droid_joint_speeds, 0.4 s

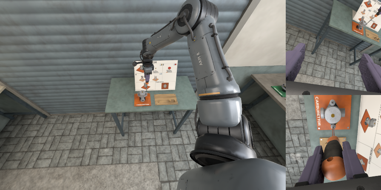R joints -38 135 -20 86 -24 38 -97, 420 -639 291, 0 0 -100, 59 -81 0, 33. L joints 75 65 -53 97 -66 33 -100, 546 244 499, 24 -82 -53, -85 -44 30, 94. Torso joints 616. Base. Head -65 52. Camera 191 -68 862, 26 -56 -79, -91 -42 0

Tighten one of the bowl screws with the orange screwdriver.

[-0.02, 0.04, -0.05, 0.01, 0.10, 0.01, -0.28, 0.75, 0.00, 0.00, 0.00, 0.00, 0.00, 0.00, 0.00, 0.00, 0.000, 0.000, 0.000, 0.000, 0.00, 0.00]
